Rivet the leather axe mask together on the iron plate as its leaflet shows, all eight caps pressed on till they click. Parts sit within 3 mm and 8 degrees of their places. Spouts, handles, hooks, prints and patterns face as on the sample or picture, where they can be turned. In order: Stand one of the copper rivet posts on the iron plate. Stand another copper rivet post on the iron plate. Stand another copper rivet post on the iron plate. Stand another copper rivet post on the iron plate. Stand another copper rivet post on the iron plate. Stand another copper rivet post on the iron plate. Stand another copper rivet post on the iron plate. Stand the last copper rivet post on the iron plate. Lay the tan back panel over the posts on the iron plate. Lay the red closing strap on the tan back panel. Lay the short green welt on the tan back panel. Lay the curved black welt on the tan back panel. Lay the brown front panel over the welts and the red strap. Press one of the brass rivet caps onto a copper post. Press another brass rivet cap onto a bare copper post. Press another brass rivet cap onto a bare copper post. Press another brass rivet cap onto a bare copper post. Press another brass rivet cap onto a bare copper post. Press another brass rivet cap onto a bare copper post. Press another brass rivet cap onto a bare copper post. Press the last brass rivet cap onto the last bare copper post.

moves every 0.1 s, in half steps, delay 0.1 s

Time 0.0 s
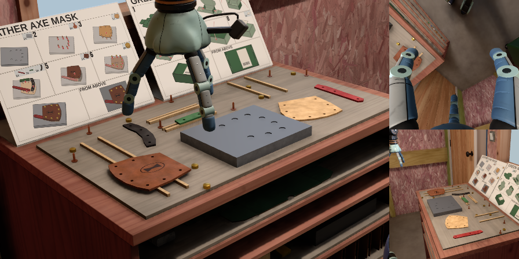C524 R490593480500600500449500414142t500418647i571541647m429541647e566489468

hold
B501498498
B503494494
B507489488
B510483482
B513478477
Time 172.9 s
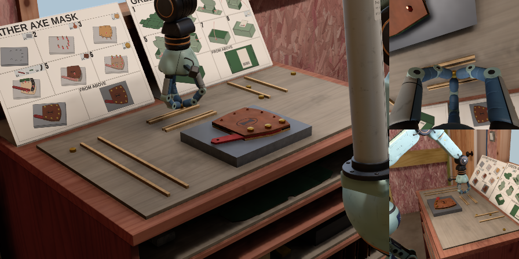C524 R488645612499600501401499513009t500488632i511506632m489506632e536522571

R600488469497508499500
R601488471497508499500
R601490471499508498500
R599492472499508498500
R600494469499508498500
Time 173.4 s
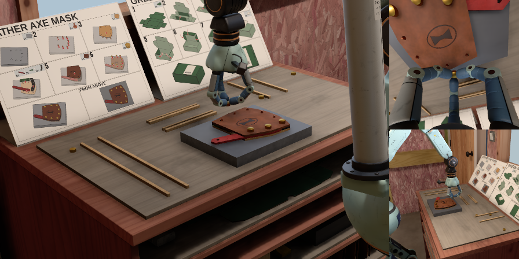C524 R516642604499600501402499520009t500488632i511506632m489506632e550509567

R589496474499508498500
R575500477499508498500
R552504485
R536506492
R517504495499502498500
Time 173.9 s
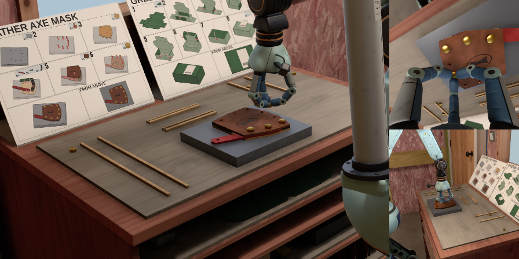C524 R537641598500600500404499527009t500488632i511506632m489506632e560502564

hold
Ri496497497
hold
R501502502
R499510503
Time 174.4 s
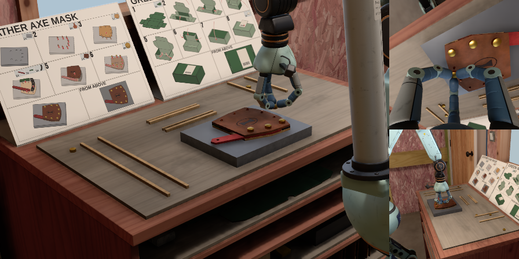C524 R540642597500600500404500528009t500488632i511506632m489506632e560502564

R499518503
R498520501
R500514500
R500510500
R500508500
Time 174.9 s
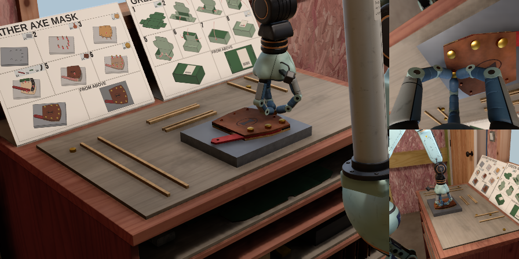C524 R540646597500600500404500528009t500488632i511506632m489506632e558504567

R500506500
R500506500
hold
hold
hold
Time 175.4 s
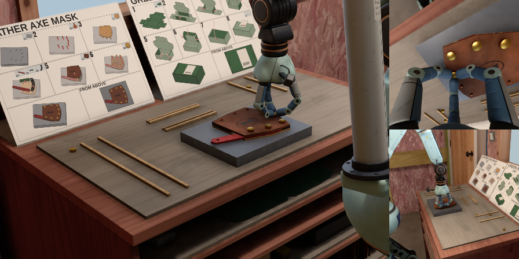C524 R540647597500600500404500528009t500488632i511506632m489506632e558505568

R500508500
R502514499
R502518499
R500522500500500500500
R500522500
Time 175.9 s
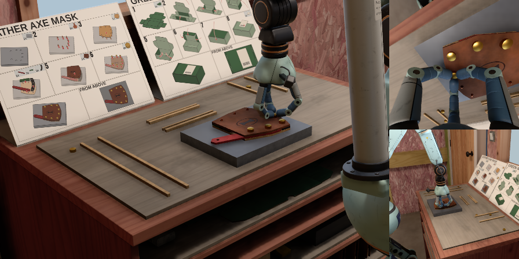C524 R540648597500600500404500528010t500488631i511507631m489506631e557506568

hold
hold
R500510500t500501500i498499500m502499500
R500504500t500500501i499500500m501500500
R500502500t500498500i502501500m498501500
R500500500t500495500i504502500m496502500
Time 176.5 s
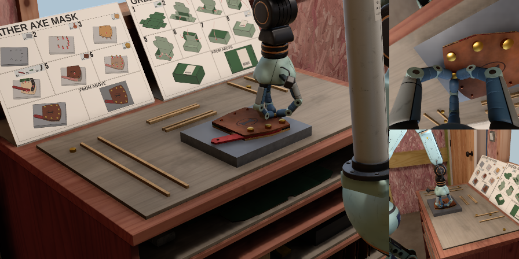C524 R540648597500600500404500528010t500487631i511507631m489506631e557506568

R500498500t500495500
R500496500t500496501i504502501m496502501
R500496500t500497501i503502501m497502501
Rt500497501i503502501m497502501
Ri502501501m498502501
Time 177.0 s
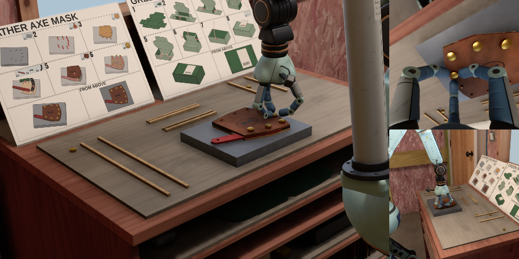C524 R540648597500600500404500528021t500482631i516509631m484509631e558505568

Rt500498501m499501501
Ri501500501
hold
R500498500
R500490500
R501480502t500501500i499500500
R506478519
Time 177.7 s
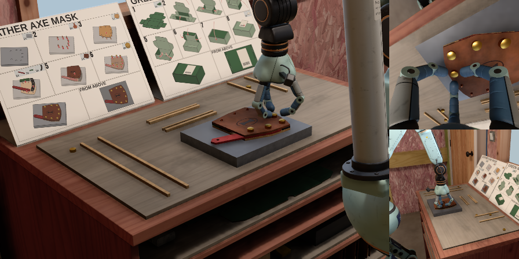C524 R540647597500600500404500528026t500479633i518510632m482510632e558505567

R511480543
R517488567501500497500
R520494585
R523500592
R525502598504500498500
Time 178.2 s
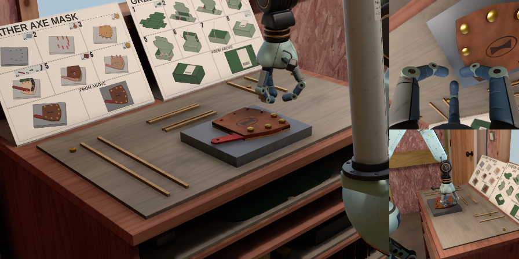C524 R543642611501600500404501528025t500480633i517510632m482510632e561505570

R525502598
R525504598503500497500
R525506596
R523506597
R523506597504500498500
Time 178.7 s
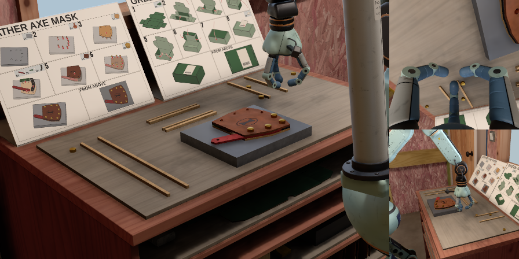C524 R550643638503600502404502528025t500480633i517510632m482510632e564514583

R525506596
R525508596503500497500
R525508596503500497500
R525510598504500498500
R525510598504500498500
